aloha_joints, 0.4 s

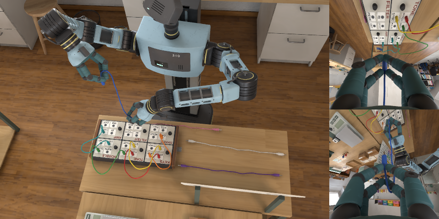R joints 144 22 -93 38 139 -105 -117, 469 -123 564, 25 59 -77, -92 38 0, 1, tips 19 -8 131, 19 10 131, -19 6 130, -19 -6 130. L joints 120 29 -99 99 -51 51 71, 449 -72 262, 8 -67 -74, 99 12 0, 0, tips 19 4 131, 19 -7 132, -19 -8 130, -19 11 130. Torso joints 646. Base. Camera 962 290 1383, -45 -19 -87, -26 96 -8
[2.091, 0.515, -1.735, 1.735, -0.894, 0.889, 1.238, 0.00, 0.019, 0.004, 0.131, 0.019, -0.007, 0.132, -0.019, -0.008, 0.130, -0.019, 0.011, 0.130, 2.513, 0.383, -1.627, 0.667, 2.431, -1.837, -2.047, 0.01, 0.019, -0.008, 0.131, 0.019, 0.010, 0.131, -0.019, 0.006, 0.130, -0.019, -0.006, 0.130, 0.646, 0.000, 0.000, 0.000]

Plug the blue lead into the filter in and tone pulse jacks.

[2.090, 0.514, -1.735, 1.735, -0.894, 0.889, 1.237, 0.00, 0.019, 0.001, 0.129, 0.019, 0.001, 0.127, -0.019, -0.003, 0.127, -0.019, 0.005, 0.127, 2.513, 0.382, -1.627, 0.666, 2.431, -1.838, -2.047, 0.00, 0.019, 0.002, 0.127, 0.019, -0.005, 0.125, -0.019, -0.005, 0.124, -0.019, 0.005, 0.125, 0.646, 0.000, 0.000, 0.000]
